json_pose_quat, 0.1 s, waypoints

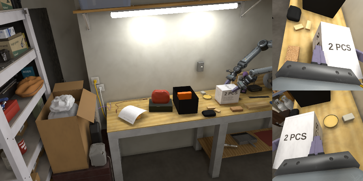R 666 -258 175, 58 41 -70, 44 -88 -15, 0. L 618 -102 175, 72 1 -70, 16 -97 16, 0. Base. Camera 1165 1886 1124, 22 -87 -43, -98 -21 -6
{"right": {"position": [0.666, -0.258, 0.175], "rotation": [0.156, -0.904, -0.185, -0.351], "gripper": 0.000}, "left": {"position": [0.618, -0.102, 0.175], "rotation": [0.041, 0.915, 0.105, 0.387], "gripper": 0.000}, "base": [0.000, 0.000, 0.000]}

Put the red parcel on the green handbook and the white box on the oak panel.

{"right": {"position": [0.662, -0.242, 0.172], "rotation": [0.173, -0.900, -0.196, -0.347]}, "left": {"position": [0.619, -0.112, 0.172], "rotation": [0.057, 0.915, 0.101, 0.387]}, "base": [0.001, 0.000, 0.000]}
